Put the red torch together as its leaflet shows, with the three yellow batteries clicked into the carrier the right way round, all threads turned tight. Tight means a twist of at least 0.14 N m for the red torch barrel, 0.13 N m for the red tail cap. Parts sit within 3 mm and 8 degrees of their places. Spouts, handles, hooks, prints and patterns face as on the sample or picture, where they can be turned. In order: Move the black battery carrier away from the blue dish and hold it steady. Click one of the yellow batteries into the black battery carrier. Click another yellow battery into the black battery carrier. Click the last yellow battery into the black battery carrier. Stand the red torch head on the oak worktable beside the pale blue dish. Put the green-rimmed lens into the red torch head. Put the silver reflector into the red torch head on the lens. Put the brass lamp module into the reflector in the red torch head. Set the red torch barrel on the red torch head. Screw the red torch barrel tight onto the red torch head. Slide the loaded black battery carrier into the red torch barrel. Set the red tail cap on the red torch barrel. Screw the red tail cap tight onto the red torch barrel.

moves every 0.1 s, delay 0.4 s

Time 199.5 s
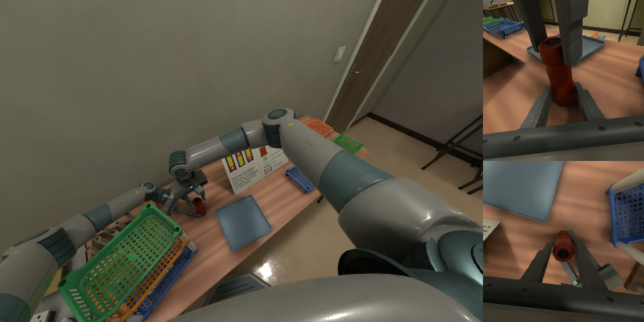C549 R451669335500600500432500426050e531576350 L454691334587547487485500401048e376617272

hold
hold
R502499499500500500460
R502499499500500500460
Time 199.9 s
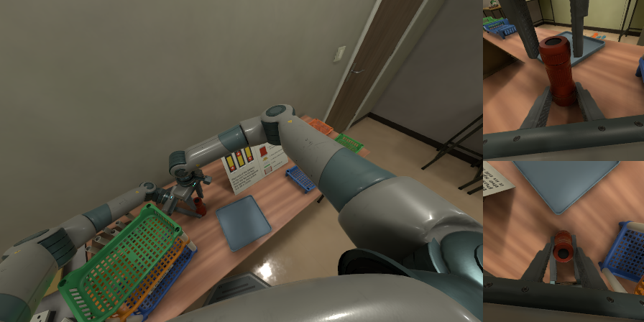C549 R451669335500600500465500406050e530574350 L454691334587547487485500401048e376617272

R501499499500500500490
R501499499500500500490
R501499499500503500490
R501499499500521500500
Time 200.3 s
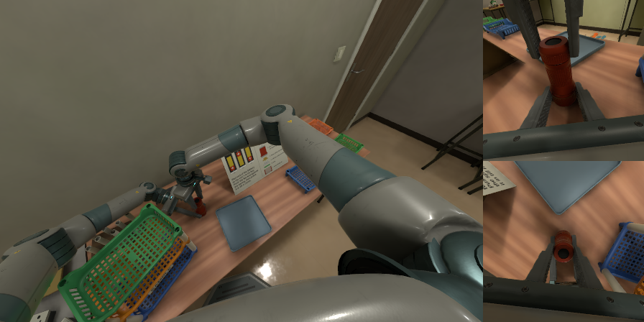C549 R451669335500600500465500406041e530574350 L454691334587547487485500401048e376617272

R501500499500542500500
R501500499500558500500
R502500499500564500500
R502501499500565500500
R502501499500566500500
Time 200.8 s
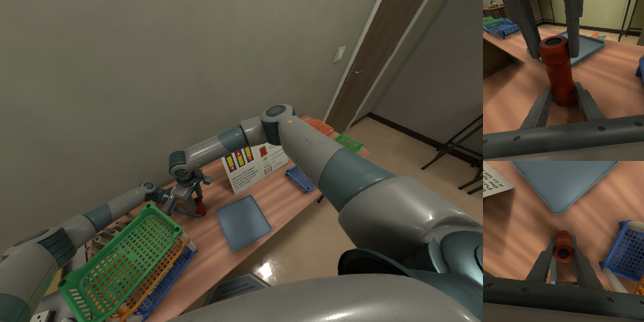C549 R451669335500600500453500412041e531575350 L454691334587547487485500401048e376617272

R501501499500566500500
R501501499500566500500
R501501499500566500500
R501501499500566500500
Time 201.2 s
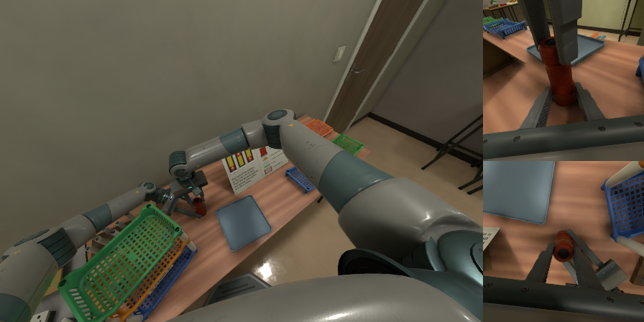C549 R451669335500600500406500467041e532579349 L454691334587547487485500401048e376617272

R502501499500566500500
R502501499500566500500
R502501499500566500500
R501501499500566500500
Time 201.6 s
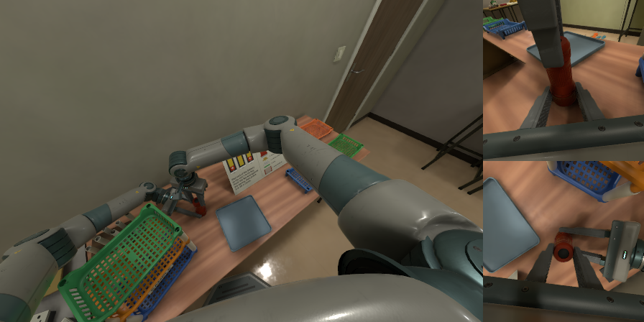C549 R451669335500600500410500543041e533584348 L454691334587547487485500401048e376617272

R501501499500565500500
R501501499500565500500
R501501499500566500500
R501501499500566500500
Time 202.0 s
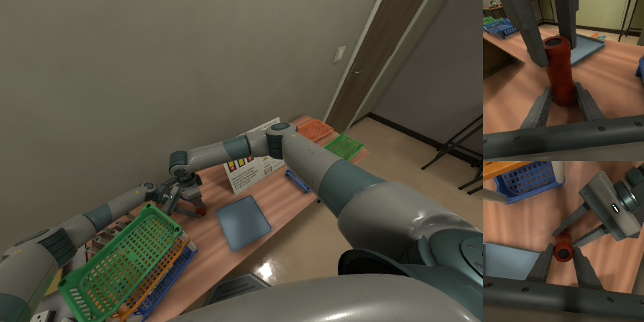C549 R451669335500600500466500594041e535590347 L454691334587547487485500401048e376617272

R501501499500566500500
R501501499500566500500e502525488
R501501499500566500500
R501501499500566500500
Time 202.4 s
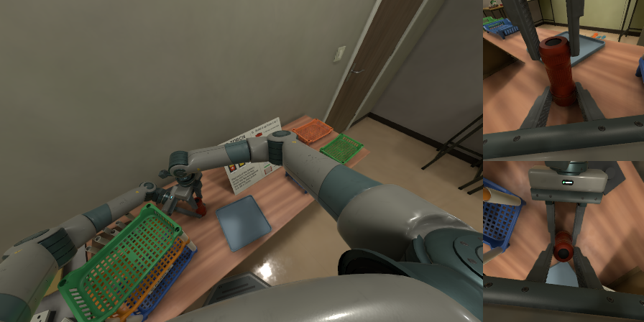C549 R451669335500600500542500591041e535596344 L454691334587547487485500401048e376617272

R501501499500566500500
R501501499500566500500
R501501499500566500500
R501501499500565500500
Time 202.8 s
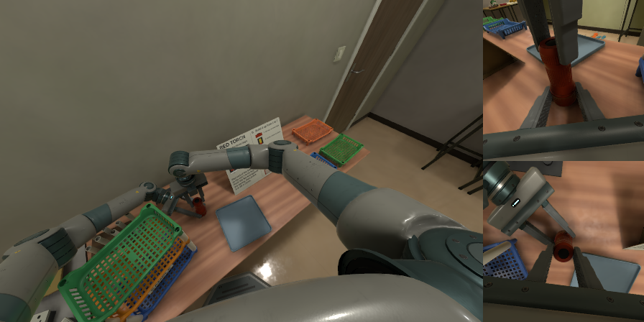C549 R451669335500600500594500534041e536604341 L454691334587547487485500401048e376617272

R501501499500565500500
R501501499500565500500
R501501499500560500500
R501501499500554500500
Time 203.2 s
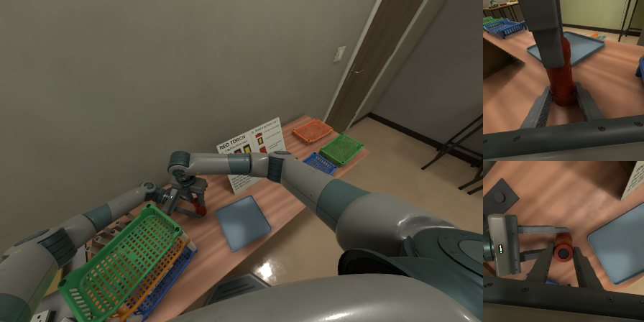C549 R451669335500600500591500458041e536612336 L454691334587547487485500401048e376617272

R501501499500545500500e492528474
R501501499500529500500
hold
hold
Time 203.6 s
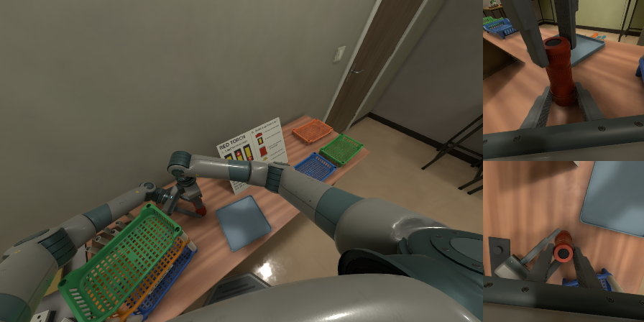C549 R451669335500600500539500408041e534619330 L454691335587547487485500401048e376617272

hold
hold
R501501499500500501510
R501501499500500500509
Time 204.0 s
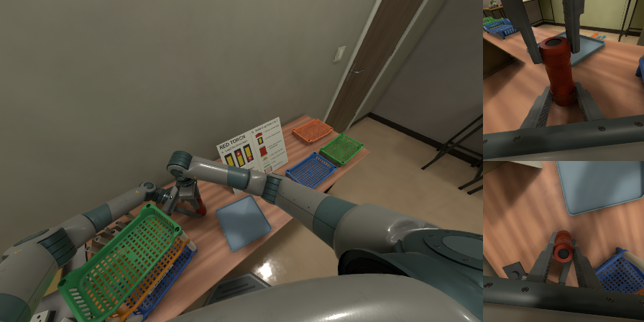C549 R451669335500600500507500400041e533624325 L454691335587547487485500401048e376617272

hold
R501499499500499500500
R501499499500493501500
R501499499500473501500
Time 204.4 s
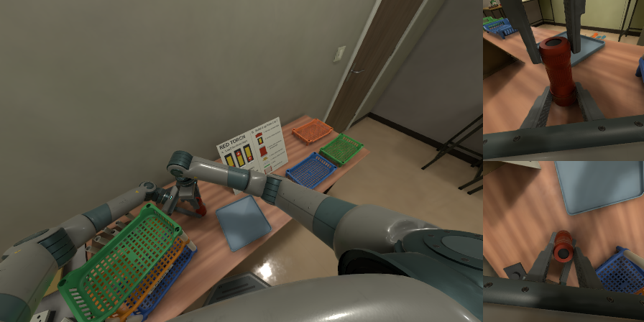C549 R451670335500600500506500400051e533625324 L454691335587547487485500401048e376617272

R501499500500453500500
R501498500500440500500e507470527
R501499499500435500500e507465529
R502499499500434500500
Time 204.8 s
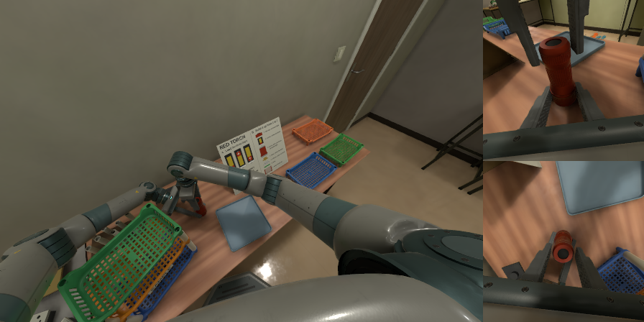C549 R451670335500600500516500401050e533624325 L454691335587547487485500401048e376617272

R502499499499433500500
R502498499499433501500
R501498500499433501500
R501499500500433501500
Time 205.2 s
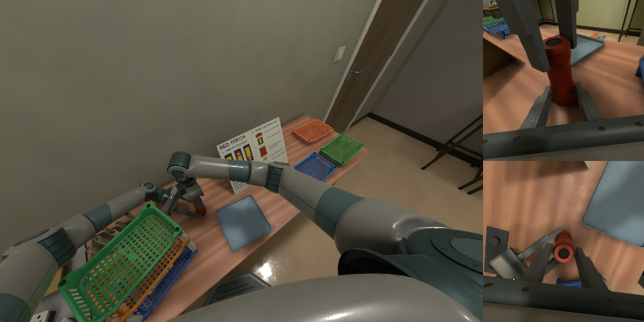C549 R451670335500600501578500438050e535613334 L454691334587547487485500401048e376617272

R501499500500434500500
R501499499500434500500
R501498499499433500500
R501498499499433501500
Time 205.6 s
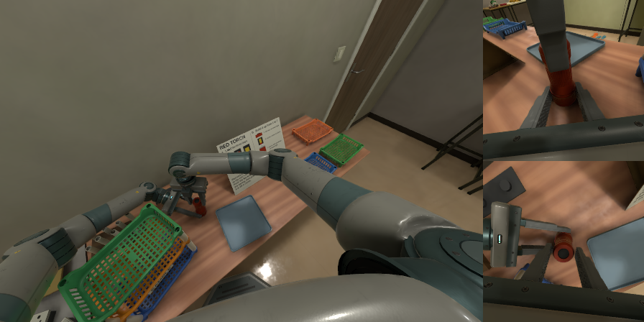C549 R451670335500600500599500513050e536605340 L454691334587547487485500401048e376617272

R502499500499433501500
R502499499500433501500
R501499499500433500500
R501499499500433500500
